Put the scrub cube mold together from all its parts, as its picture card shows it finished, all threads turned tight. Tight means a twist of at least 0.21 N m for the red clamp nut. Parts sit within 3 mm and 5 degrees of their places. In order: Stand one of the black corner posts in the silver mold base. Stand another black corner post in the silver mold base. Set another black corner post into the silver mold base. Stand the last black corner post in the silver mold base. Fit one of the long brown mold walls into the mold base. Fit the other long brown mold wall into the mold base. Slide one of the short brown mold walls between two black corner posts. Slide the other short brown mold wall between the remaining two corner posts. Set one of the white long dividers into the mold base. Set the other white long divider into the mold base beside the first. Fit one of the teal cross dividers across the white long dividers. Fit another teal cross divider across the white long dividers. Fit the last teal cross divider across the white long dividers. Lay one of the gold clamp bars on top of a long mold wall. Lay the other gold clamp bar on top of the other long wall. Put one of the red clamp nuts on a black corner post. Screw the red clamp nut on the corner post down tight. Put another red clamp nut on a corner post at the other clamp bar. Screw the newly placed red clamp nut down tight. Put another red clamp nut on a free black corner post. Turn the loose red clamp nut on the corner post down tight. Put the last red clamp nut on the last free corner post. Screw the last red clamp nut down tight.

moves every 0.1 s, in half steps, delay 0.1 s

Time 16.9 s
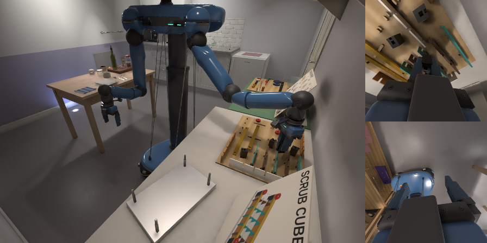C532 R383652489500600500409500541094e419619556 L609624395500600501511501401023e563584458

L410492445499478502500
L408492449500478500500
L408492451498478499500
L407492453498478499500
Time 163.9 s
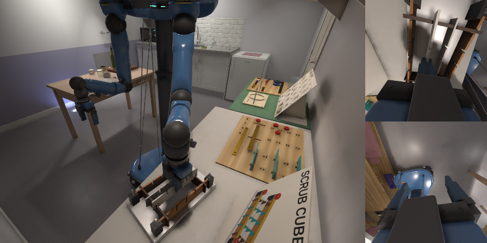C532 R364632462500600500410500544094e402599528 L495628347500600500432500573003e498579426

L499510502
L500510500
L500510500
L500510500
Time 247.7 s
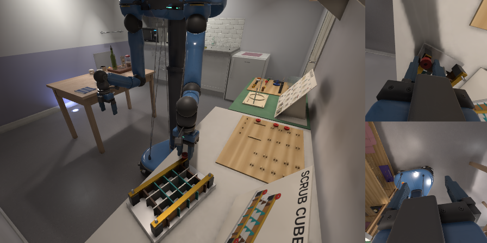C532 R381632493500600500410500544094e419599558 L502625384499600500587501451038e511583462

L500504500
hold
hold
hold
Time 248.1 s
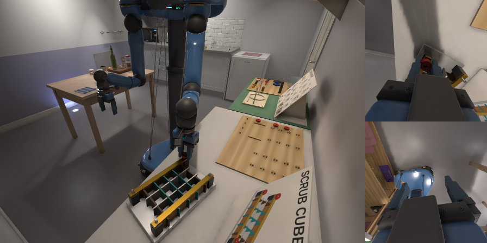C532 R381632493500600500410500544094e419599558 L502626385500600500587500451028e511584462

hold
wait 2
L500498500500544500500
L500498500500588500500
L500498500500600500500
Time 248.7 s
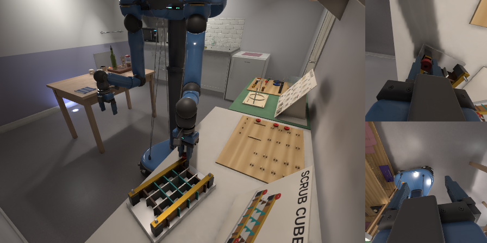C532 R381632493500600500410500544094e419599558 L502627385500600500580500440028e511583462

L500498500500602500500
L500498500500602500500
L500498500500602500500
L500498500500602500500
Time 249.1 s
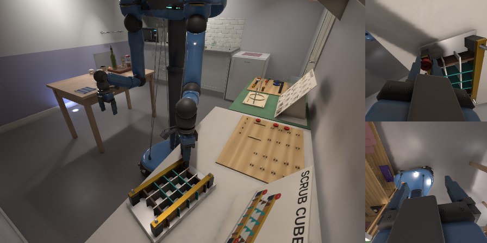C532 R381632492500600500410500544094e419599558 L502627384500600500515500401028e511583462

L500498500500604500500
L499498502500602500500
L499498502500602500500
L499498502500602500500
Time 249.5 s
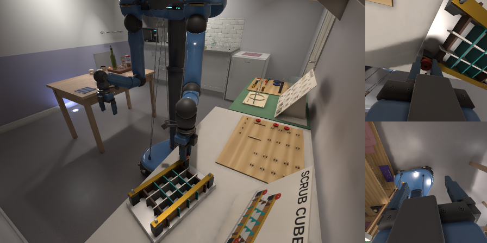C532 R381632492500600500410500544094e419599558 L502627384500600500441500419028e511583462

L501498502500602500500
L501498502500602500500
L501498502500604500500
L501498502500604500500
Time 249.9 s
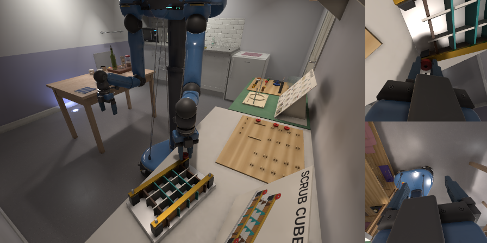C532 R381632492500600500410500544094e419599558 L502627384500600500401500484028e511583462

L501498502500602500500
L501498502502602501500
L501498502502602501500
L501498502500602500500
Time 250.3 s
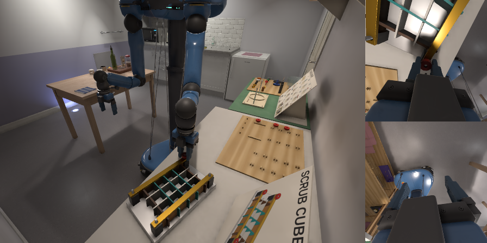C532 R381632492500600500410500544094e419599558 L502627384500600500419500558028e511583462

L503498503500602500500
L503498503500602500500
L504498501500604500500
L504498501500602500500
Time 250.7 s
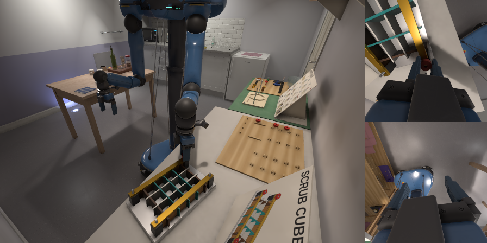C532 R381632492500600500410500544094e419599558 L502627384500600500483500599028e511584462

L504498501500602500500
L504500501500602500500
L504500501500602500500
L502500501500602500500
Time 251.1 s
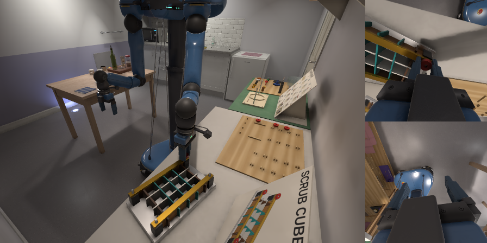C532 R381632493500600500410500544094e419599558 L502627385500600500558500582028e511584463

L502500499500598500500
L502498499500578500500
L502498499500554500510
L502498499500528500508
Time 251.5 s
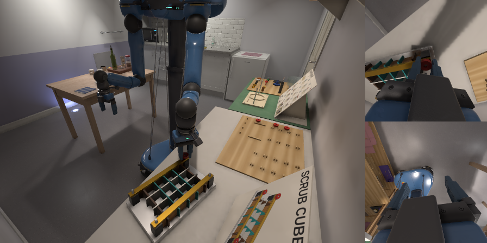C532 R381632493500600500410500544094e419599558 L502627385500600500595500531028e511584462

hold
hold
L502500501500492500500
L499500502500454500500
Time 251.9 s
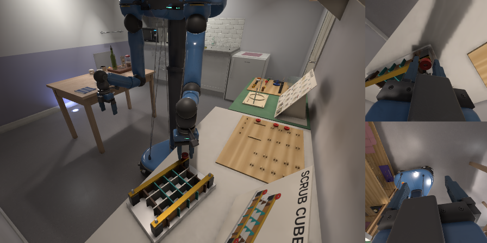C532 R381632493500600500410500544094e419599558 L502627384500600500599500513036e511583462

L499500502500414500500
L500500500500396500500
L500500500500392500500
L500498500502392501500
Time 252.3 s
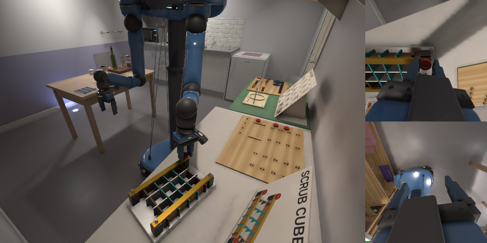C532 R381632493500600500410500544094e419599558 L502627385500600500578500562036e511584463

L500498500502392501500
L500500500500392500500
L499500502500392500500
L499500502500392500500
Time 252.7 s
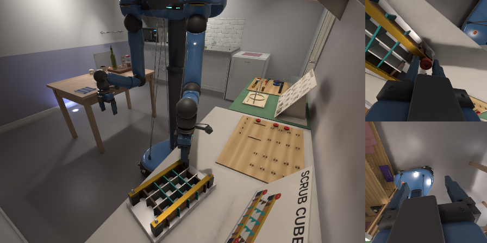C532 R381632493500600500410500544094e419599558 L502627384500600500507500600036e511583462

L500500500500392500500
L500500500500392500500
L500498500500392500500
L500498500502392501500
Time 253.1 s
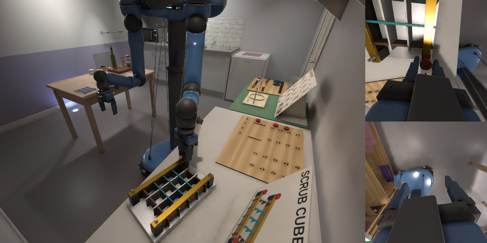C532 R381632493500600500410500544094e419599558 L502627385500600500431500573036e511584463

L500500500502392501500
L500500500500392500500
L500500500500392500500
L500498500500392500500
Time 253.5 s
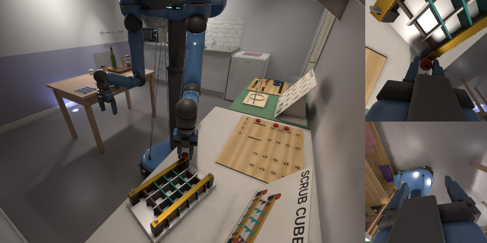C532 R381632493500600500410500544094e419599558 L502627384500600500400500499036e511583462

L500498500500392500500
L500500500500392500500
L500500500500392500500
L500500500500392500500
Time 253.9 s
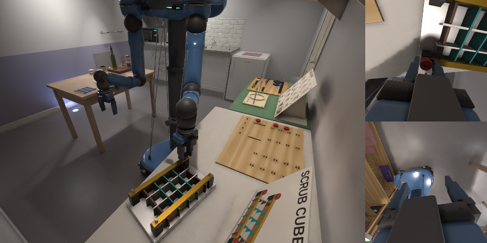C532 R381632493500600500410500544094e419599558 L502627384500600500426500433036e511583462

L499498502500396500500
L499498502500418500500
L502500501500446500500
L502500501500472500500
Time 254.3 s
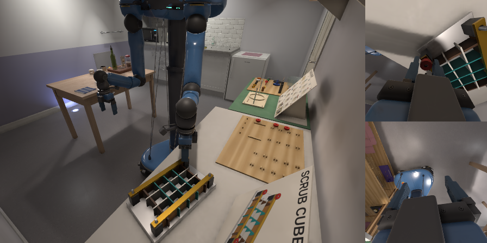C532 R381632493500600500410500544094e419599558 L502627385500600500500500400036e511584462

hold
hold
L500500500500500500464
hold
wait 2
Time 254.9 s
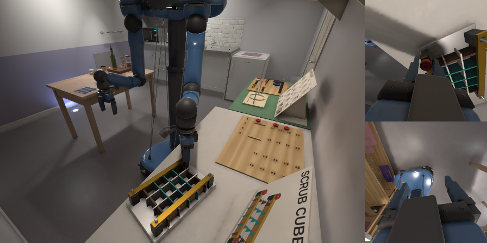C532 R381632493500600500410500544094e419599558 L502627385500600500513500401036e511584462

hold
hold
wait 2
L500498500500546500500
L500498500500592500500
